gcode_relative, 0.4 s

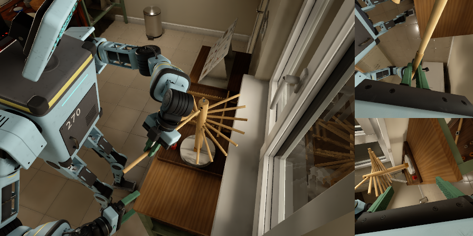R 404 -249 958, 42 83 -37, -17 -33 -93, 110. L 449 -130 1180, -37 -35 -86, 86 -48 -18, 11. Base. Camera 642 -460 1815, -17 60 -78, 96 27 -1

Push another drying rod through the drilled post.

T2 G91 G1 X6.9 Y13.9 Z-0.1 A0.0 B0.0 C0.0 S0.4
